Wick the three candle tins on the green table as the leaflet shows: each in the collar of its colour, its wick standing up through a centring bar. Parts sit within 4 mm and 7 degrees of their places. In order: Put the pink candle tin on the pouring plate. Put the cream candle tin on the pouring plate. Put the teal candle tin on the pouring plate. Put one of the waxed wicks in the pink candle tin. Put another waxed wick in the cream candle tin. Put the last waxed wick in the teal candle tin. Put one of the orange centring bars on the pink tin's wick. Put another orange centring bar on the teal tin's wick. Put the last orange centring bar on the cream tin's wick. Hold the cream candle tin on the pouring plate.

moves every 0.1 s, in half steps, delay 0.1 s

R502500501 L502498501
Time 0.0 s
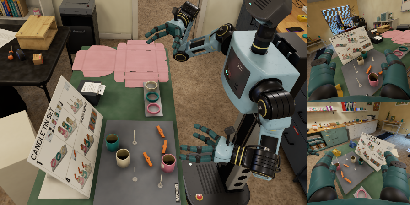C544 R514630470444529423419501559112t519434631i519566631m481566631r481434631e548684542 L538660370412516544547524585112t519566631i519434631m481434631r481566631e621710380

B500503500
B499510498
R504498498 B498521496
L505502494 B498532494
B497542493
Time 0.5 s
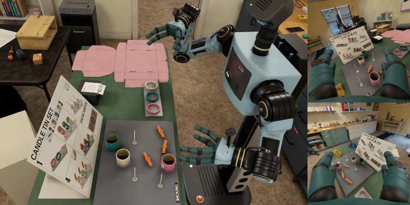C544 R515630466443529423420502560112t519434631i519566631m481566631r481434631e549684539 L538659366412516545547525584112t519566631i519434631m481434631r481566631e622709376

B496550492
B496557490
B496562489
B495566488
B495567489
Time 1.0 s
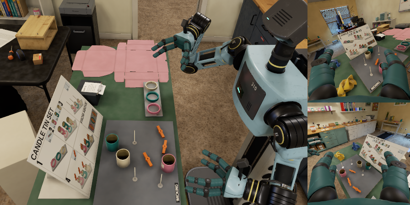C544 R521630441441529425422501562112t519434631i519566631m481566631r481434631e557684515 L540660340414516548550524583112t519566631i519434631m481434631r481566631e624710350

B495567489
B496565489
R500500503 B496562489
B496557490
B496549491
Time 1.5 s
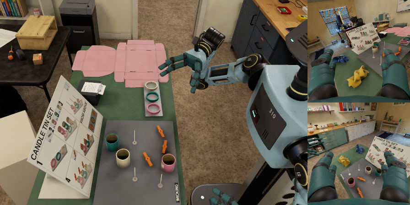C544 R527630411438530428425501566112t519434631i519566631m481566631r481434631e566684484 L542660310416516551554524581112t519566631i519434631m481434631r481566631e626710317

B497541493
B498531495
B498521496
B499510498
hold
